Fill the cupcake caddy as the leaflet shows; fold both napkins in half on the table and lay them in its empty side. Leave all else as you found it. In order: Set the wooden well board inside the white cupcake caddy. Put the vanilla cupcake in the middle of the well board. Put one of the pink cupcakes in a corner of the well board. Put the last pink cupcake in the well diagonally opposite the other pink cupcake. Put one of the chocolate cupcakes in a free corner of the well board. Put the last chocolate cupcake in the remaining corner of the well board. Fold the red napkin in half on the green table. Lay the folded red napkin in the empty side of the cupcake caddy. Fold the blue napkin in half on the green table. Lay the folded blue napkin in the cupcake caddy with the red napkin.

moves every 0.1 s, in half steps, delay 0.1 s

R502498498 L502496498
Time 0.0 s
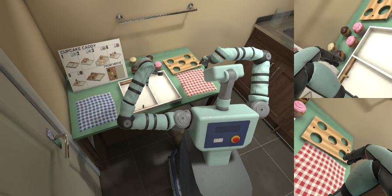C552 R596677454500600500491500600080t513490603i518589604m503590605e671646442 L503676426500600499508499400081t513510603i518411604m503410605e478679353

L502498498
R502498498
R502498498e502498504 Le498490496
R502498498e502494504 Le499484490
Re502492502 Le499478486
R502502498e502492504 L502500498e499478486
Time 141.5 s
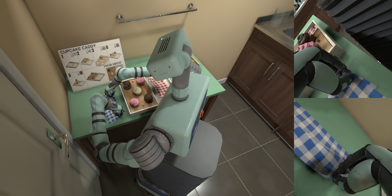C552 R440727432497600498407496463000t513535602i517546603m503548603e533691460 L459726390500600500403500474000t514462601i518450605m504451604e453696319

Ri500491497
hold
Rm500496499 Li500514495
Rt502516493i499490496 Lt501487494
L498498498
Rm501496498 Lm500506497
L498498498
hold
Li499514494
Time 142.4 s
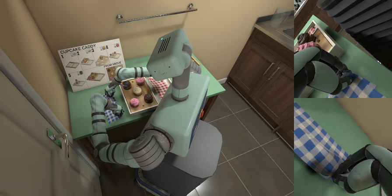C552 R440727432496600498407496463000t513535602i517546604m504546604e533691460 L458726390500600500403500474000t514463602i518450605m503452605e452695319

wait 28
R498490498 L500488498
R498474498t502514495i500491497m500497499 L500476498t501488495i499513495m500505498e496492504
R496460498t502513495i500491497 L496468498t501489496i499512496e489486505
R494452497 L492462497500498500500e484480502
R484446496502500498500 L482452496500494500500e476474500
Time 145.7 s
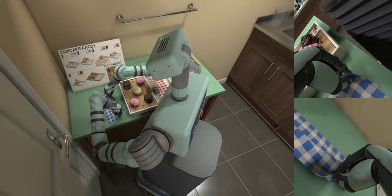C552 R439721432497600498407496463000t513537603i519547605m504546604e531688462 L457721390500600500403500474000t514463602i519450606m503452605e450693319

R474442495 L474444495500490500500t500489496m501505498e472468499
R470442497500500496500 L468444495500490500500
R468444497 L466446497500492500500
R464448496502500498500t502511496i498492497 L462450496500492500500
R462452494 L460452496500494500500
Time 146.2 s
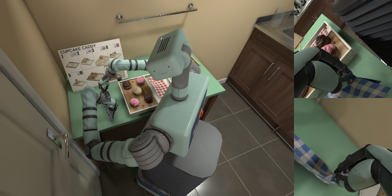C552 R431707432499600499407499463000t513537603i519546605m504546604e519679462 L449707390500600500406500467000t514463603i519450606m504452605e442683318

R460458494 L456458494500494500500
R456464496500500500500i499491496 L452466493
R454470495m500496499 L450472495
R454476495502500500500 L450476495
R458480496 L454480495
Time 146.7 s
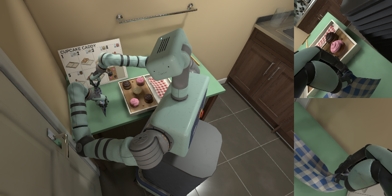C552 R419697431500600499407500463000t512537603i517547605m504546604e507671457 L436697389500600500407500463000t514463603i519450606m504452605e437673318

R466484495i500490496 L464484496
R482488496 L482490496
L496494498
Rt502511495
hold
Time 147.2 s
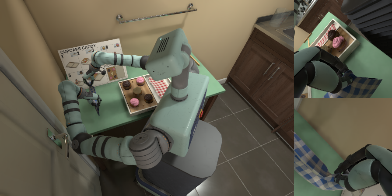C552 R412695430500600500407500463000t512537603i518547605m504546605e503668454 L429695388500600500407500463000t514463603i519450606m504452605e435670319

hold
hold
hold
L504496500
hold
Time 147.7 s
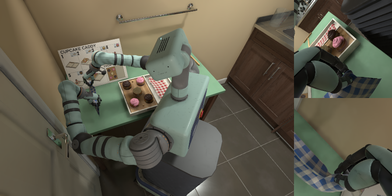C552 R412695430500600500407500463000t512537603i518547605m504546605e503668454 L429695388500600500407500463000t514463603i519450606m504452605e435670319

hold
L502498498
hold
R504510502 L504510498t500490496e507514507
R505532507t502511496 L508530501e515528508
R515544512i499491497 L518544506
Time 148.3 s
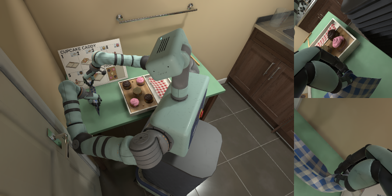C552 R413697431500600500407500463000t512537603i518547605m504546605e504670454 L430697388500600500407500463000t514463603i519450606m504452605e437673320

R531544515t502510496 L531544511
R545540517 L545540515t500491496
R553538517t502511495 L553538517i498511496
R554538520 L554538520
R552540519e547534515 L554538520
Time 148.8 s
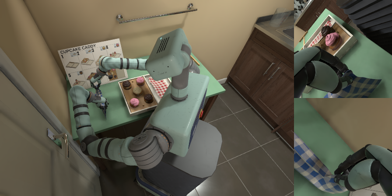C552 R423709435499600500407500463000t512537603i518547605m504546605e516679459 L440710392500600500407500463000t514463603i518450606m504452605e443683321

R550538519e545532511 L551538517
R549536517 L547536517
R545534515 L543534516
R541534514 L541532514
R535530512t502508497i499493497m500498499 L537528512t500493497i500509496m500503498
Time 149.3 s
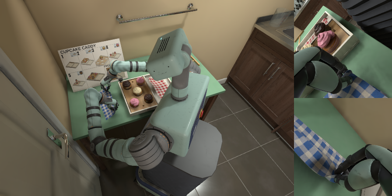C552 R436720440500600500407500463000t512537603i518547605m504546605e529686463 L453720397500600500407500463000t514463603i517450606m504452605e451692324

R531526511t501496500i500503499m500506500 L531526509t499505501i500500499m500495500
R523516506t501483501i500513500m500514500 L523518506t499517502i501490500m500487501e506506503
Rt501479502i500516501m500516501 Lt499521502i500486500m500485500
Rt500482501i500513501 Lt499517501m500489500
R500498498t500491500m500506500 Lt500509500
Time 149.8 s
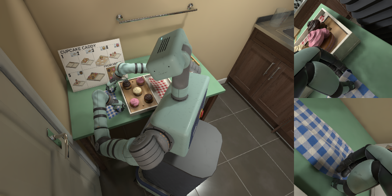C552 R441726443500600500407500463026t513521604i518560605m504560605e534688464 L459726400500600500407500463027t513479605i518440605m503439605e453694325

Li500498500
hold
hold
hold
hold
R500482498500502500500 L500482498
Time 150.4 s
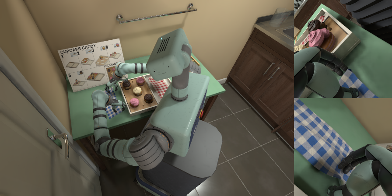C552 R441726443500600500407500463036t513515604i518563606m504564605e534688463 L458726400500600500407500463036t513485604i517436605m503436605e453694325

R502468498500504502500 L500470498500502498500
R502468498 L502468498
R502474498500502502500 L502474498500504498500
R502482498 L502484498
L500492498500500500500
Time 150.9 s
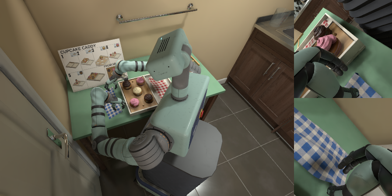C552 R441720443498600500406498465036t513515604i518563606m504564605e534686465 L459719400501600500406501466036t513485604i517436605m503436605e450690326

hold
hold
R500496496
R497496494 L499498494 B500500499
R493496491500498500500 L497498492500498500500 B499499496
R489496487 L493496487 B499498494
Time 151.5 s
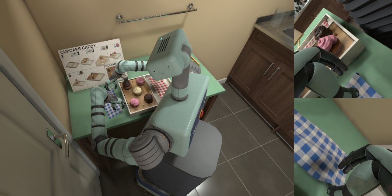C552 R441719443499600500406499465036t513515604i518563606m504564605e534686465 L458719399501600500406501465036t513485604i517436605m503436605e450690325

R488496483500496500500 L491496485502496500500 B499498491
R482498478500494500500 L488498481502496500500 B498497489
R475498473500494500500 L482498476500494500500 B497496487
R473496469500494500500 L482496474500494500500 B497496484
R471496467500494500500 L481496472500494500500 B497496482
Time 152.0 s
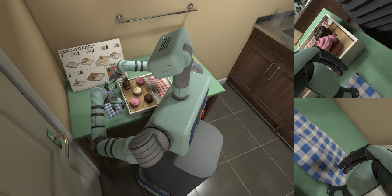C552 R441720443499600499406499465036t513515604i518563606m504564605e534686463 L458719399501600501406502465036t513485604i517436605m503436605e449691325

R465496464500494502500 L477498470500492500500 B497495481
R464496462500492502500 L475498467500492500500 B496494480
R464496460500492500500 L473498465498492500500e495504469 B496494479
R462496458500492500500 L476496463498492500500 B496494478
R460496458500492500500 L474498463500492500500 B496494477
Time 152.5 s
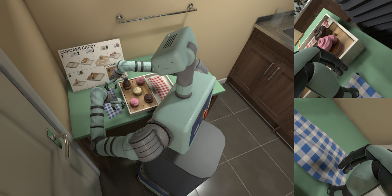C552 R441719443499600499406499465036t513515604i518563606m504564605e535684460 L458719399501600500406501465036t513485604i517436605m503436605e448692325

R460496456502490502500 L472498463500490500500 B496494477
R460496456502490502500 L472498463500490500500 B496494477
R460496458500492500500 L473496465500492500500 B496494477
R462496460500492500500 L475498465500492500500 B496495478
R466496462500492502500 L477496468500492500500 B496495479
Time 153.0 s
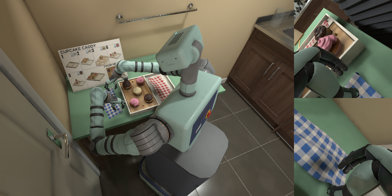C552 R441720443500600499406499465036t513515604i518563606m504564605e535682455 L458719400501600501406502465036t513485604i517436605m503436605e447692325

R468496463500492502500 L477498468498492500500 B496495480
R469496467500494502500 L479498472498494500500e498502478 B497495482
R473496471500494500500 L480496476500494500500 B497495484
R476496476502494500500 L484498478500494500500 B497496486
R480496478502496502500 L488498481500496502500 B498497488
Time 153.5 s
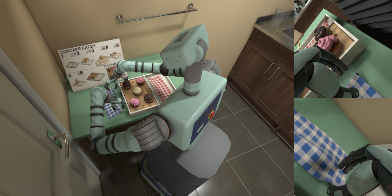C552 R442720443499600499406499465036t513515604i518563606m504564605e536679451 L458719400502600501406502465036t513485604i517436605m503436605e448692325

R484496480500496502500 L492498483500496500500 B498498490
R489498487 L493496489 B499498492
R495496491 L495496491 B499499495
R498496496
hold
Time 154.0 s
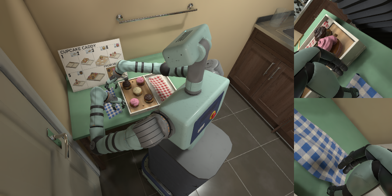C552 R442720443499600499406498466036t513515604i518563606m504564605e536677449 L459719400502600500406502466036t513485604i517436605m503436605e448692325

hold
hold
hold
R508510497 L509510513
R511522495500498500500 L512524523
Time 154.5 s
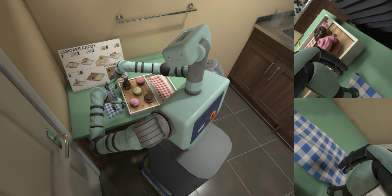C552 R442720443498600499406498466036t513515604i518563606m504564605e536677449 L459720400502600501406502466036t513485604i517436605m503436605e448692325

R510526497 L512526523500498502500
R508524497 L509524515
R506520497 L505520507
R504514498t500502500i500498500m500498500 L508518503t500498500i500502500m500499501
R504508500t500504500i500497500m500499500 L506514501t500495500i500503500m500499501
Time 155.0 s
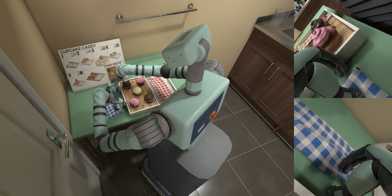C552 R443726441498600499406498465035t513515604i517563605m504563605e537681447 L460726404502600501406503465033t513485604i517437605m504441605e451695329

R502508502t501511499i500494499m500498500 L504510500t500490499i500506499m500501500
R500508502t501517497i500489498m500496499 L502506500t501484497i500510498m500503499
R498508500500498500500t501519496i500489498m500495499 L500508500498500504500t501485497i500509498m500504499
R494508497t501521495i500491498m500495499 L498508500t501486496i500510498m500505499
R492508497t501518496m500496500 L496504500498500502500t501488496i500508498m500505499
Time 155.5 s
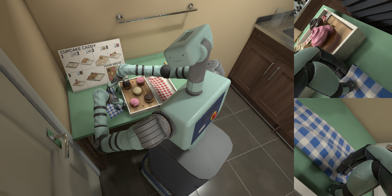C552 R442727442499600499407499464017t513525603i517551603m504558604e536680446 L460727404502600501406502465009t514469602i517449603m504446604e451696329

R494506497t501515496i500495499m500496500 L496502498t501488496i500507498m500505499
R498504498t501510497i500495499m500497500 L498500496i500506499m500505499
R500504498t501510497i500495499m500497500 L496500496500498502500t501492497i499507498m500505499
R498504498500498500500m500497500 L494500497500498500500
R496504498t501511496i500494498m500497500 L494500495t501491496i499509497m500504499
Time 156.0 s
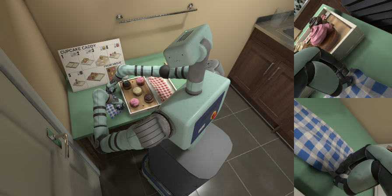C552 R441727441498600499407498464002t514534601i517547603m504551603e535679445 L459727404502600501407502464000t514463601i517451603m504452603e451695329

R496504498t501512496i500493498m500497500 L492500495i500509497m500504499
R496502496500500502500 L492500497500498500500t501490496
R494502495t501513495i499492498m500497500 L492500497i500510497m500504499
R494502495 L492500495500500498500t501489496
R494502495500500502500t501514495i499491497 L492498495500500498500i500511496m500504499
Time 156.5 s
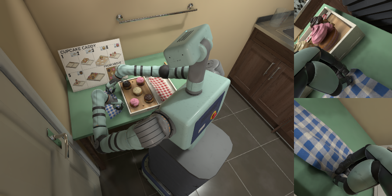C552 R440727441497600499407497463000t514534602i518546603m504548603e534679444 L457727403503600501407503463000t513463601i517451604m503454603e451695328

R496502498t501515494m500497499 Lt501488496m500504499
R500498498i499490496 L498496498t501488495i499512496m500505498
R500492498 L500490498
R500484498t501515494m500497499 L500482498t502487494i499513495m501505498
R502474498 L502474498t502487494m501505498
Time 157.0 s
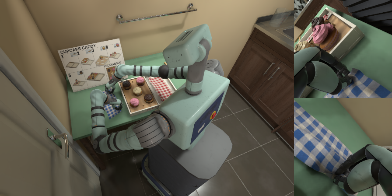C552 R439725440497600499407496463000t513535602i516546604m503547603e534679445 L456726403504600501407504463000t513462602i517452605m503455604e450694328

R504470498t502515494 L504470498
R504470500i501489496 L504470498
R504474500t502516493 L502474500e495494506
R504484500m500496499 L502484500t501486494
hold
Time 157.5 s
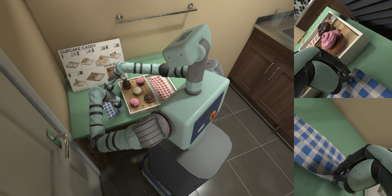C552 R439719440496600499407496464000t514535603i518546604m503548604e534677447 L456719403503600501407504463000t514462602i519452605m504456604e448692328

Ri498489495m501495498
Li498513495
R504496498
Ri500488495 Lm500505498
L504498500
L504498502
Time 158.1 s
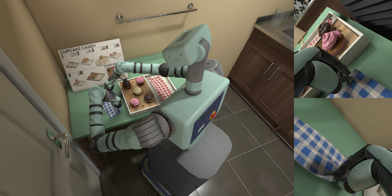C552 R439719440496600499407496463000t513535603i516546604m504547604e534677447 L456719403503600501407504463000t513462602i518453605m504456604e448692328

Lt502485493
Rt502517493 Li499514494
hold
hold
Rm500495498
hold
hold
Rm500494498
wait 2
Rt502517492
Ri500487495
hold
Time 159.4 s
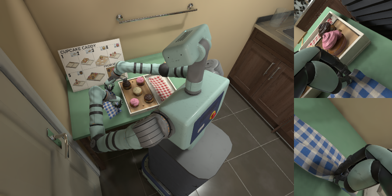C552 R439719440496600499407496464000t514535603i518546605m504547605e534677447 L456719403503600501407504463000t514462602i518453605m503456604e448692328

hold
Rt501518492
Rm500494497
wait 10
R502506500500502498500 L504506500500502504500
R502516498500506496500 L504516500497506506500
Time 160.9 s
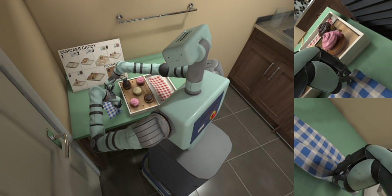C552 R439720440497600499407497464000t515534603i520546605m503547604e534677446 L457720403502600501407503464000t514462602i518453605m503456604e448692328

R502518498502504496500 L504518500
R504516500 L502516500t502486493i498513494
R504508500500500500500t500509496i498496497m500501499 L502510498t501495497i499505497m500498500
R504500498t499490501i499510501m500513501 Lt500513502i500490500m500485502
Rt498477501i500521501m500520501 Lt500526502i500480500m500478501
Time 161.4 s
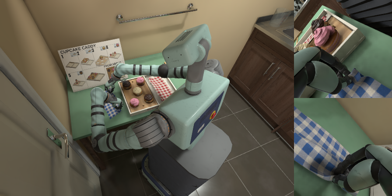C552 R439724440499600499406499466002t514535603i519547604m503551604e533678445 L457724403501600500406501466000t513464602i518451604m503452605e449693329

Rt499475502i499522501m500518501 Lt500528503i500479501
Ri499514500 Lt499518501i500487500m500488500
L502496500t500507500i500496500
hold
hold
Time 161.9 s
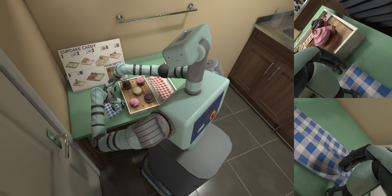C552 R439724440499600500406499466046t513510605i518569606m503569605e533678445 L457724403501600500406501466046t513490605i518431605m503432605e449693329

hold
hold
hold
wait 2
R506496501
hold
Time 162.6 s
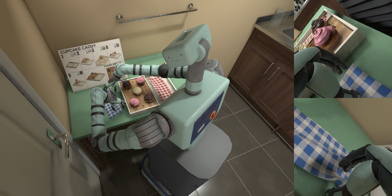C552 R439724440499600500406499466046t513510605i518569606m503569605e534678445 L457724403501600500406501466046t513490605i518432605m503432605e449693329

R506496501
hold
hold
R496504498 L504504498t500496500i500503500m500503500
R490512495 L504512498t500495500i500502500m500501500
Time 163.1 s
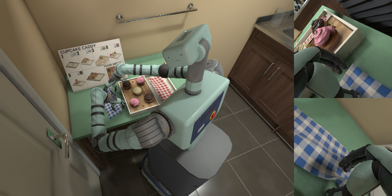C552 R439725441499600500406499466046t513510605i518569606m503569605e533678445 L457725403501600500406501466044t513489605i518432605m503432605e449694328

R495514493 L502514500t500489498i500506499m500503499
R500510498t500502500i500498500m500498500 L502512500t500499500i500501500m500501500
R502508498t500506500 Lt500493499i500506500m500504500
R500508498t501511499i500495500m500498500 Lt500502500i500500501m500502500
R498510498t501518497i500491499m500496499 Lm500501500
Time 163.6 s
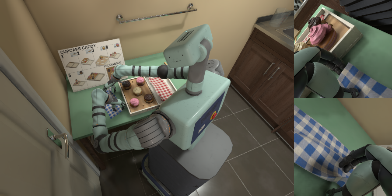C552 R437726440499600500406499466045t512509605i518567606m503567605e531677442 L457727403501600500406500466035t512484604i518438605m503436605e450694329

R496510498t502520497i500491499 L500504500t500501501i500501500m500502500
R498508498500498500500t502523496i500488498m500494499 L498504498t500496500i500503499m500501500
R500508498t501514497i500489498m500494499 L496504498500498498500t501490499i500507498m500503499
R500508498t501512496i500486497m500492499 L496504498t501484497i500511498m500505499
R500506500t500509497i500487497m500493499 L496504498t502480495i499512497m500507498
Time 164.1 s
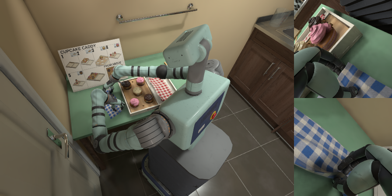C552 R435727439498600499406498465010t514534600i518557604m503558603e529676441 L456727402501600500406501465024t512479603i518445604m503440604e450694328

R502506500i500490498 L498504498t502482495i499510498m500506499
R504504500t500504499i500493499m500496500 L500502498t502487496i500508498m500506499
R504504500500498500500t500504499m500496500 L496500498502498500500i500507498m500505499
R502504500t500505499i499493499m500496500 L494500497t500495499i500508498m500505499
R500504500t500506498i499492498m501496500 L494500497t500494499i500509498m500504500
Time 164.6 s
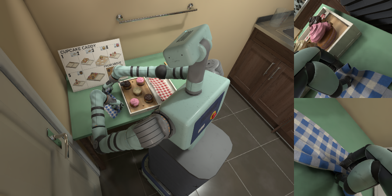C552 R435727439497600499407497464000t514538600i518550603m503551603e528675439 L455727402502600501407502464001t514463600i517451603m503448603e450695328

R500504498t501507498i499492498m501496500 L494500497t500493498i500510497m500503500
R498504498t501509497i500491497m500496499 L494502497t500492498i499511497m500504500
Rm500496499 L494502497t501491496i499512496m500504499
R496504498500498500500t501511495i500491497m500496499 L492502495500498498500m500504499
L492502495t501490496i499514495m501504499
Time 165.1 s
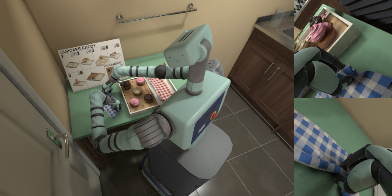C552 R434727438497600499407497463000t514536601i518548603m504549603e526673438 L454727402503600501407503464000t514463601i518451605m503451603e450694327

R496504496500500502500t501512495 L492502495
R496502496 L492500497m500504499
Rt501513495m500496499 L494500497500500500500t501488495i500514495m500505499
Ri499491497
Li500515494m500505498
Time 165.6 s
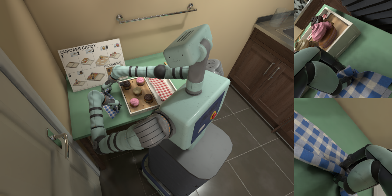C552 R433727438496600499407496463000t514536602i517547604m503548604e526672437 L453727401503600502407504463000t513463602i516452605m503453604e450694327

Rt501514494 Lt501487494
R502500498 L498498498t501487495
R502484498t501513496 L498486498t501489495i501514495
R502460498t501512496i500492497 L498466498i501513495
R502428498 L502438498t501490496e480474504
R506406499m500495498 L506416499m501504499e473462507
R508396501 L506406501i500512495e467452507
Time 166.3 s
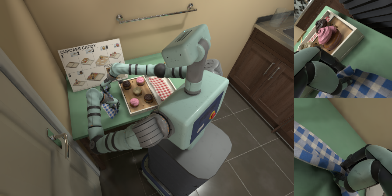C552 R432716438497600499407497463000t514536602i517549605m503549604e528670442 L452718401503600502407503463000t514464602i517452605m503453604e445688326

R504392498t501511496 L502404500e465446509
R502394498 L502404500e467444511
R506394501 L504404500e469442513
R520398504 L516408504e474444518
R537404512 L533414509e481452524
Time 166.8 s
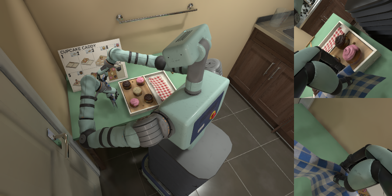C552 R433688438497600499407496463000t514537603i517549605m503549605e527660449 L453692401503600502407503463000t514464602i517452605m504453605e436673329

R562428520 L560436520e492470535
R586458529 L582460526498500500500e504488545
R597480534498498498500 L591480531
R601492534 L595494532500500500500
R601500534498500496500 L595498532
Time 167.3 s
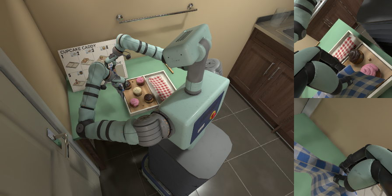C552 R453674445496600499407496463000t514537603i517549605m503549605e543662464 L472680408502600501407502463000t514464602i517452605m504453605e437669340

R601500534 L596498530500500500500
R601500532 L594498529t500490496e530512563
R601500532 L595498532e536514566
R601500534500500496500 L595498532502500502500i500512496e538508566
R601500534 L594498529e540502566
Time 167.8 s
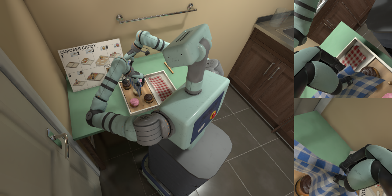C552 R480674454497600500407497464000t514537603i517549605m503549605e568666475 L498680417501600500407501463000t514464602i517452605m504453605e445671357

R601500532498498496500 L594498529500500500500e544502563
R599502532498498496500 L592500529e550502561
R592510529 L588508527t500489496e553508554
R582524526 L578522524502500500500e550518541
R557542518500500496500 L551542515e540534518
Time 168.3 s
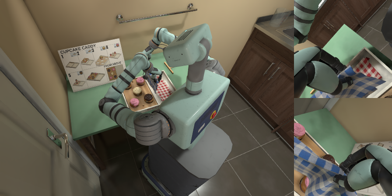C552 R504675462498600500407498463000t514537603i517549605m503549605e589667478 L520681425500600499407500463000t514465603i518453606m504453605e455671371

R529558509 L525556507i499512495e520536496
R510564501 L508562501e504530484
R502562498 L500562498
R500554496 L498554498t501488495
R500544496 L500542498
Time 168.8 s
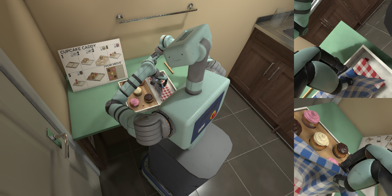C552 R512692465500600500407500463000t514537603i517549605m503549605e600678472 L528698427500600500407500463000t514465603i518454606m504454605e461681370

R502524498 L502524496
hold
L498498498
hold
hold
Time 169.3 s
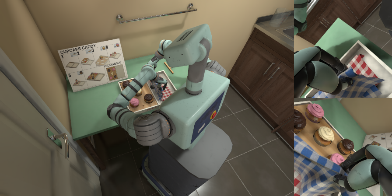C552 R512697465500600500407500463000t514537603i517549605m503549605e600680471 L528703427500600500407500463000t514465603i518453606m504454605e462683369

hold
R498498496 L498496496
R496498496
R496496496
hold
